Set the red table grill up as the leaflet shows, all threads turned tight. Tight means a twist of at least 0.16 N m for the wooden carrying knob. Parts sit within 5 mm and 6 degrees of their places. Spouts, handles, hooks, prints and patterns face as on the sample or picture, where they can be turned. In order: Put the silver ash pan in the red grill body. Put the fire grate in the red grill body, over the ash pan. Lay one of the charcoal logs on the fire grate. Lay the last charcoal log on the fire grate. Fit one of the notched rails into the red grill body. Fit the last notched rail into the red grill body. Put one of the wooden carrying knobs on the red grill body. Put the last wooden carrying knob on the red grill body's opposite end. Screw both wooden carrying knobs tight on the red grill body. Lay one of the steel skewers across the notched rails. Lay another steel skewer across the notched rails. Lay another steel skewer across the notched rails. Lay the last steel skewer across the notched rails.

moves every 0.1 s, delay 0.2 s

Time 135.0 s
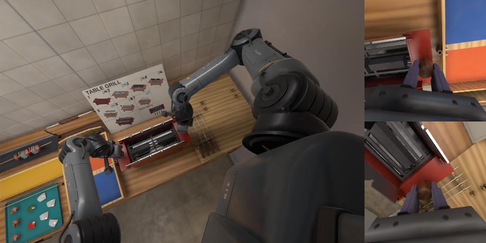C569 R501701315500600500528500596030e556605356 L420701279500600501400500509030e451605217 E431569

R500500500501552500500 L498501498500551501500
R500500500500551500500 L498501498500551501500
R500500500500551500500 L497501499500551501500
R500500500500552499500 L497501499500552501500
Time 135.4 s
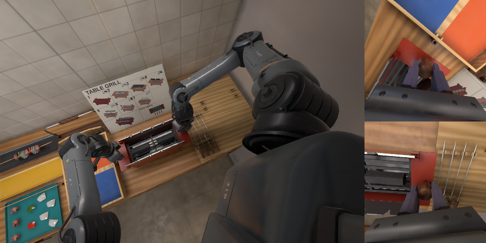C569 R501701315500600500588500547030e557606355 L421701279501600501436500577030e451603219 E431569

R500500501500552499500 L497501499500552501500
R500500500501552500500 L497501499500551501500
R500500500501551500500 L497501500500551501500
R500500500500551499500 L497501500500551501500
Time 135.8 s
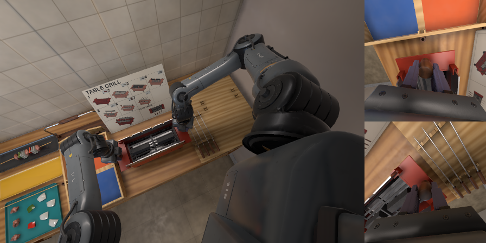C569 R501701315500600500595500470030e559608354 L421701278501600500511500599030e452601221 E431569

R500500500500552500500 L497501500501551501500
R500500500500552500500 L497501500501552501500
R500500500500551500500 L497501501501552501500
R500500500500551500500e502501499 L498501501501551501500
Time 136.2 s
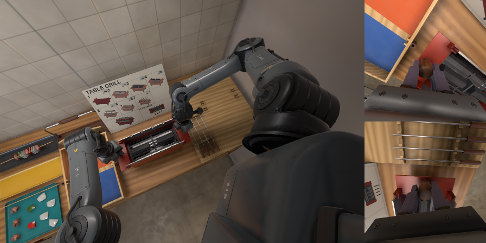C569 R501702315500600500545500411030e560610352 L421701278501600499579500562030e451599221 E431569

R500500500500552500500 L498501501501551501500
R500500500500552500500 L498501501500551501500
R500500500500548500510 L499501501500548500510
R500500500500529500500 L499501501501530500500
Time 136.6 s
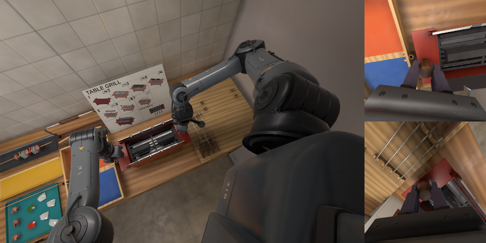C569 R501702315500600500468500405030e561612351 L420702278500600500599500487030e449596221 E431569

R500500500500510500500
L499501501500501501500
hold
L501500500500500500500
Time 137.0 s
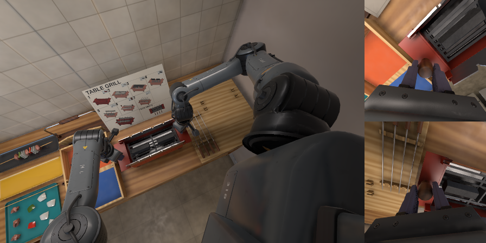C569 R500702315500600500436500423040e561613351 L420702278500600500588500453040e449595221 E431569

R500500500500496500500 L500500500500496500500
R500500500500478500500 L500500500500478500500
R500500501500458500500 L501500501500459500500
R500500500500450500500 L500500500500450500500
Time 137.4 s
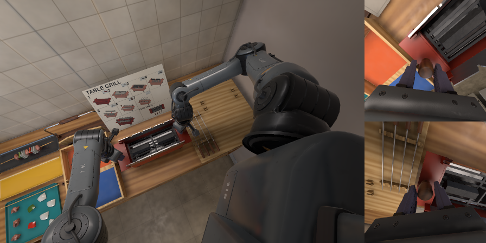C569 R501702315500600500442500418040e561612351 L420702278500600500591500459040e449595221 E431569

R500500500500449500500 L500500500500448500500
R500500500500449500500 L500500499500449500500
R500500500500449500500 L500500500500449500500
R500500500499448500500 L499500500500449500500
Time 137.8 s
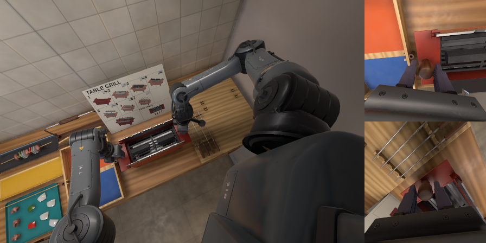C569 R501702315500600500514500401040e560610352 L420702278500600500594500534040e451599221 E431569

R500500500499448500500 L501500501500449500500
R499500501500449500500 L501500500500449500500
R500500500500449500500 L500500500500449500500
R500500500500448500500 L499500500500449500500
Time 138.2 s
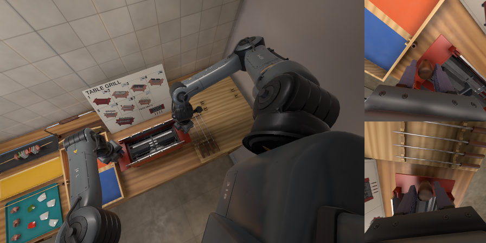C569 R501702315500600500581500441040e559609354 L420702279500600500542500591040e452601221 E431569

R501500500500448500500 L500500501500449500500
R500500500500449500500 L500500499500449500500
R500500500500449500500 L500500499500449500500
R500500499500449500500 L499500500500449500500
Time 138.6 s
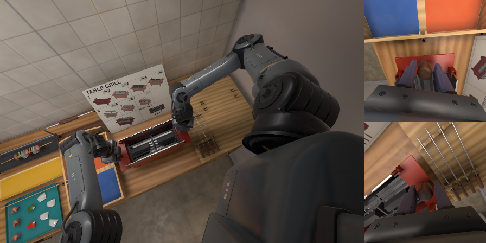C569 R501702315500600500599500516040e557607355 L420702279500600500465500594040e452603219 E431569

R499500500500449500500 L501500501500449500500
R500500500500448500500 L501500500500448500500
R500500500499448500500 L500500500500449500500
R500500500499449500500 L499500500500449500500
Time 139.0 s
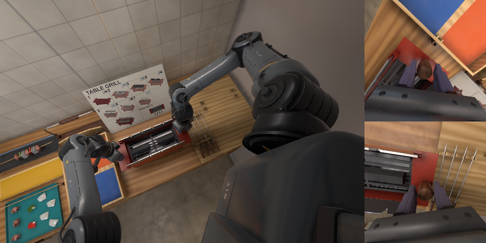C569 R500702315500600500558499582040e556606355 L420702278500600500409500541040e451605217 E431569

R500500500500449500500 L500500500500449500500
R500500500500448500500 L500500499500448500500e500504498
R500500500500449500500 L500501500500449500500
R500499501500449500500 L500500501500449500500
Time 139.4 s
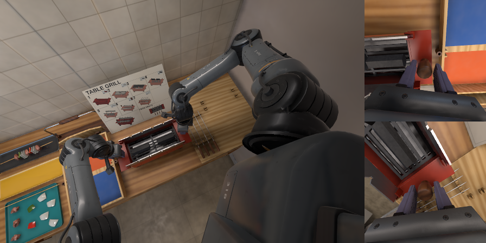C569 R500702315500600500482500598040e555604356 L420702278500600500407500463040e451607216 E431569

R500500500500448500500 L501500500500448500500
R500500500500448500500 L500500500500449500500
R500500500499452500500 L500500500500452500500
R500500500499471500500 L500500500500471500500
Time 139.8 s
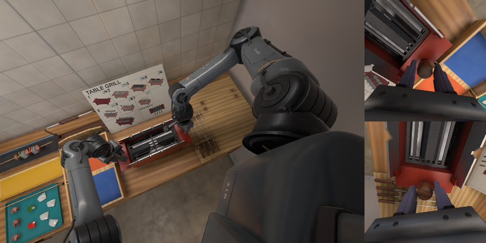C569 R500702315500600501417500556040e554603357 L420702278500600499461499408040e452610214 E431569

R500500500500490500500 L500500500501491500500
hold
R500500499500500500460 L500501500500500500460
hold
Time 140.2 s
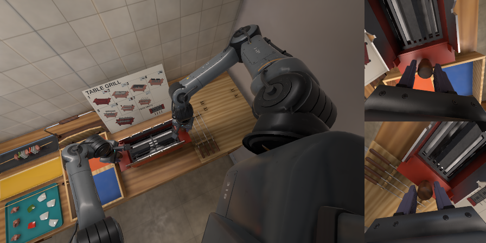C569 R500702315500600500403500522040e554602357 L420702278500600500496500400040e452612212 E431569

hold
hold
hold
hold
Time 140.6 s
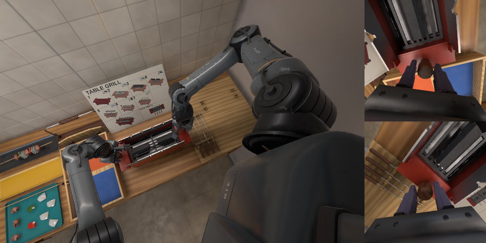C569 R501702315500600500403500523031e554602357 L420702278500600500496500400034e452612213 E431569

hold
hold
R500500500500522500500 L500500500500522500500
R500500500500545500500 L500500500500544500500
R500500500500551500500 L500500499500551500500
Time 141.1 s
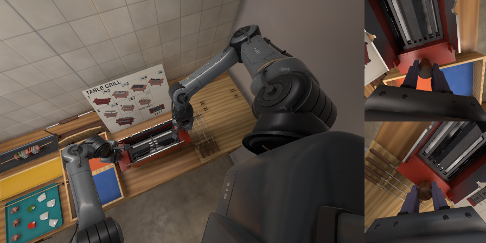C569 R501702315500600500407500536030e554603357 L420702279500600500482500402030e452611213 E431569

R500500500500551500500e500501500 L500500499500551500500
R500500500500552500500 L500500499500551500500
R500500500500552500500 L499500499500552500500
R500500500500551500500 L499500499499552500500
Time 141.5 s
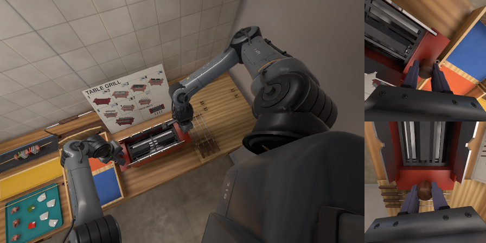C569 R501702315500600500460500592030e555603357 L420702279500600500418500443030e451608215 E431569

R500500500500551500500 L499500499499551501500
R500500500500552500500 L499500498500551501500e499493504
R500500500500552500500 L499500498500551500500
R500500500500552500500 L498500498499552501500
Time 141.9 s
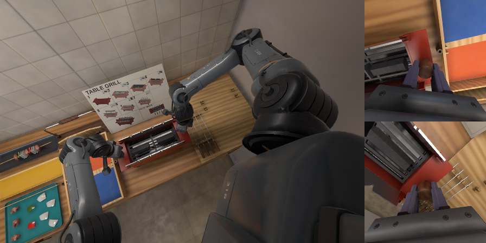C569 R501701315500600500537500593030e556605356 L420702279500600501402500519030e451604218 E431569

R500500501500551500500 L498500499499552501500
R500500501500551500500 L498500499499551501500
R500500501500552500500 L498500499500551501500
R500500501500552500500 L497500499500552501500
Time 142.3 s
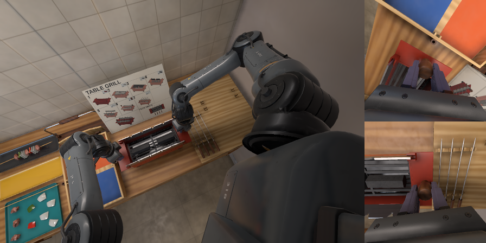C569 R501702315500600500592500539030e557606355 L421702279501600500445500583030e453602221 E431569

R500500501500551500500 L497500499500551501500
R500500501500552499500 L497500499500551501500
R500500501501552499500 L497500500500551501500
R500500501501552500500 L497500500500552501500
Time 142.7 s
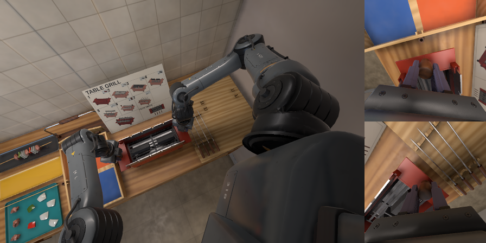C569 R500702315500600500592500461030e559608354 L421702278501600500520500598030e453601222 E431569

R500500501500551500500 L497500500501552501500
R500500501500551500500 L497500500501551501500
R500500500500551500500 L498500500500551501500
R500500500500552500500 L498500501500551500500
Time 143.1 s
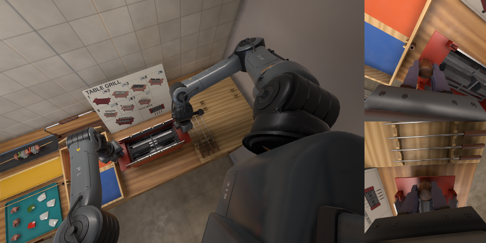C569 R500702315500600500537500407030e560610352 L420702278500600500584500554030e451599221 E431569

R500500500500552500500 L498500501500552500500
R500500500500552500500 L498500501501552501500
R500500500500548500510 L499500501501548500510
R500500500500529500500 L499500501500529500500
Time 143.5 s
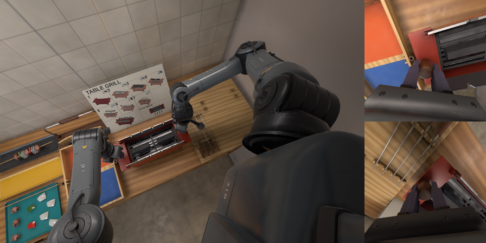C569 R500702315500600500459500409030e561612351 L420702278500600500597500477030e449595221 E431569

R500500500500510500500 L499500501500510501500
hold
hold
R500500500
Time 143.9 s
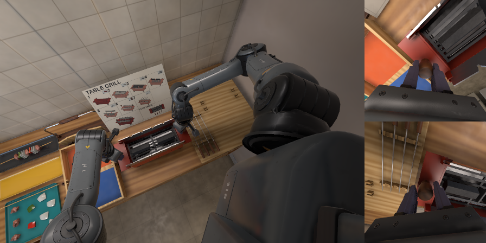C569 R501702315500600500436500423040e562613350 L420702278500600500588500452039e449594221 E431569

R500500500500496500500 L501500500500496500500
R500500500500477500500 L500500500500478500500
R500500500500458500500 L500500500500458500500
R500500500500450500500e495493505 L501500500500450500500
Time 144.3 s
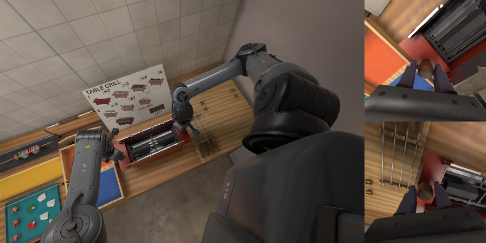C569 R501702315500600500449500414040e562613351 L420702278500600500594500466040e449595221 E431569

R500500500500449500500 L500500500500449500500
R500500501500449500500 L500500500500449500500
R500500500500449500500 L501500500500449500500
R500500500500449500500 L500500500500449500500
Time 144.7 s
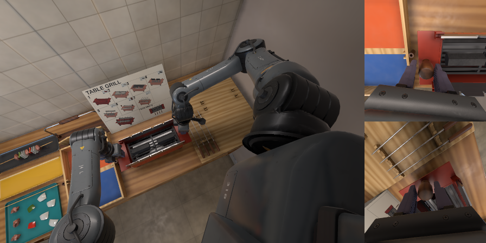C569 R501702315500600500524500403040e560610353 L420702278500600500591500543040e451598221 E431569

R500500500500448500500 L499500500500448500500
R500500500500448500500 L500500500500449500500
R500500500500448500500 L500500500500449500500
R500500500500449500500 L500500500500449500500
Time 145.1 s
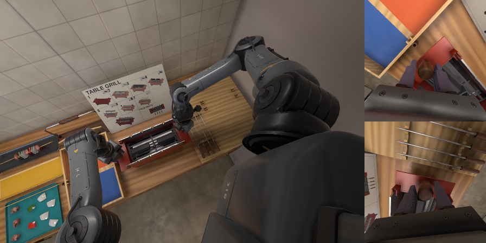C569 R501702315500600500586500449040e559608354 L420702278500600500533500594040e452600221 E431569

R500500500500449500500 L501500500500449500500
R500500500500448500500 L500500500500449500500
R500500500500448500500 L499500500500449500500
R500500500500449500500 L500500500500449500500
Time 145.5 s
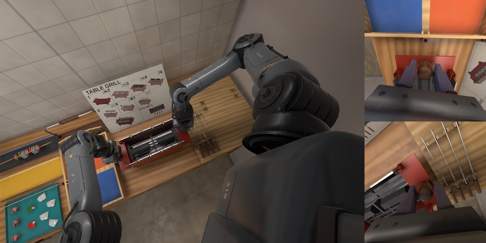C569 R500702315500600500597500526040e557607355 L420702278500600500456500590040e452602220 E431569

R500500500500449500500 L500500500500448500500
R500500500500449500500 L500500500500448500500
R500500500500449500500 L501501500500449500500
R500500500500448500500 L500500500500449500500
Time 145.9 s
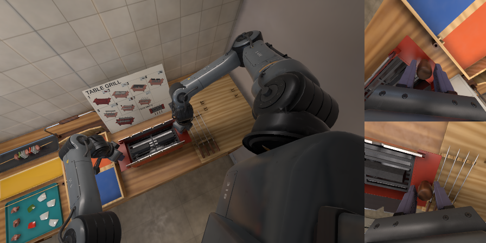C569 R501702315500600500549500587040e556606356 L420702278500600500405500531040e451604218 E431569

R500500500500448500500 L500500500500449500500
R500499500500449500500 L499500500500449500500
R500500500500449500500 L500500500500449500500
R500500500500448500500 L500500500500449500500
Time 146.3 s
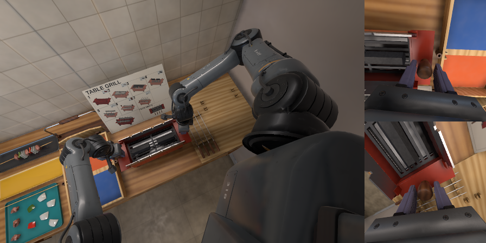C569 R501702315500600500472500596040e555604356 L420702278500600500411500454040e451607216 E431569

R500500500500449500500 L500500501500449500500
R500500500500449500500 L500501500500449500500
R500500500500452499500 L500500500501452500500e501508494
R500500499499470500500 L500500499500471500500
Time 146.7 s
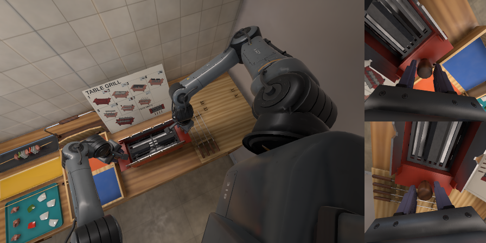C569 R501702315500600501412500548040e554603357 L420702279500600500470500404040e452611214 E431569

L500500500500491500500
R501500501500499500500
R500500500500500500460 L500500499500500500460
hold
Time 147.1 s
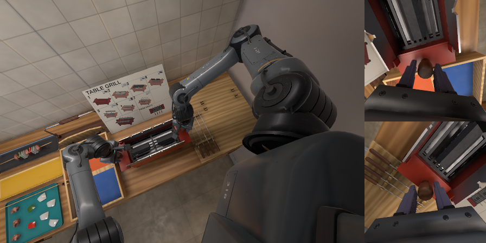C569 R501702315500600500403500523040e554602357 L420702278500600500496500400040e452612213 E431569

hold
hold
R500500500
hold
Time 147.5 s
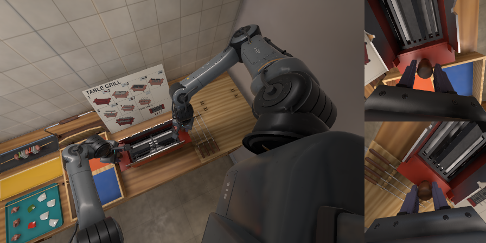C569 R501702315500600500403500523030e554602357 L420702279500600500496500400031e452612213 E431569

hold
hold
R500500500500522500500 L500500500500522500500
R500500500500545500500 L500500500500544500500
R500500500500551500500 L500500499500551500500
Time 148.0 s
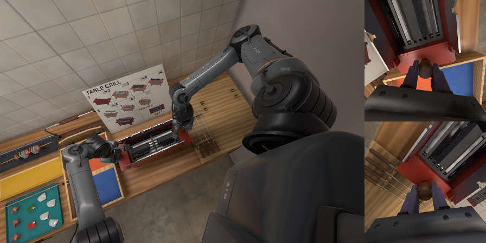C569 R501702315500600500407500536030e554603357 L420702279500600500483500402030e452611213 E431569

R500500500500551500500 L500500499500552500500
R500500500500552499500 L500500499500552500500
R500500500500552499500e499502500 L500500499499551500500
R500500500500551500500 L499501498499551500500
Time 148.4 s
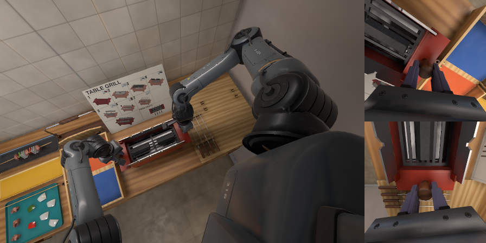C569 R501702315500600500460500592030e555604356 L420702279500600500418500443030e451608216 E431569

R500500500500551500500 L499501498500552500500
R500500500500552500500 L499501498500552501500
R500500500500552500500 L499501498500551501500
R500500501500551500500 L498501498499551501500
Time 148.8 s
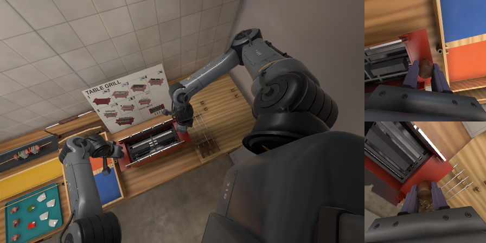C569 R501702315500600500538500593030e556605356 L420702279500600501402500519030e451605217 E431569

R500500501500551500500 L498501498499551501500
R500500501501552500500 L498501498500551501500
R500500501501552500500 L498501498500552501500
R500500501500552500500 L497501499500552501500
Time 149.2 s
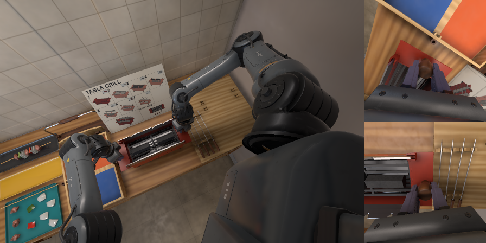C569 R501702315500600500592500538030e557607355 L421702279501600500445500583030e452603219 E431569

R500500501500552500500 L497501499500551501500
R500500501500551500500 L497501499500551502500
R500500501500551500500 L497501500500551502500
R500500501500552499500 L497501500500551501500
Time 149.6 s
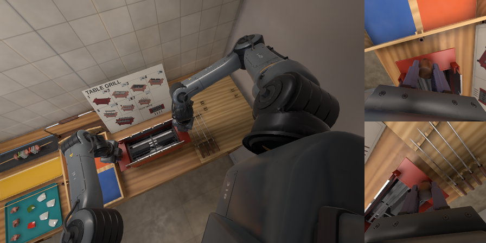C569 R500702315500600500592500461030e559608354 L421702278501600500521500598030e452601221 E431569

R500500501500552499500 L497501500500552501500
R500500501500552500500 L497501500501552501500
R501500501500551500500 L498501501501551501500
R501500500500551499500 L498501501500551501500
